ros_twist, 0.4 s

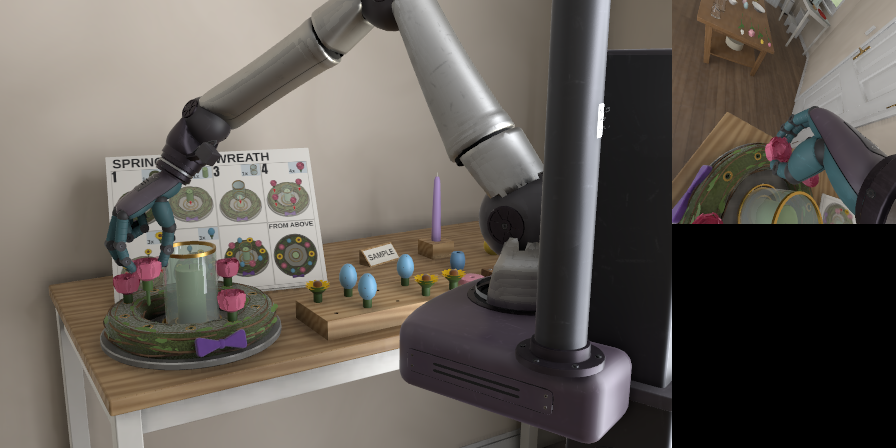R 585 213 959, 0 0 -100, 41 91 0, 33, tips 15 21 124, 24 69 125, 7 69 125, -10 42 56, -22 42 51. Base. Camera -348 844 1273, 64 -74 -23, -76 -65 -1

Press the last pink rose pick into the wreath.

twist: {linear: {x: 0.003, y: 0.002, z: -0.036}, angular: {x: -0.01, y: 0.00, z: 0.01}}
gripper: {position: 0.018}
thumb: {thumb_x: 0.000, thumb_y: 0.000, thumb_z: 0.000}
index: {index_x: 0.000, index_y: 0.000, index_z: 0.000}
middle: {middle_x: 0.000, middle_y: 0.000, middle_z: 0.000}
ring: {ring_x: 0.000, ring_y: 0.000, ring_z: 0.000}
little: {little_x: 0.000, little_y: 0.000, little_z: 0.000}
cmd_vel: {linear: {x: 0.000, y: 0.000}, angular: {z: 0.000}}
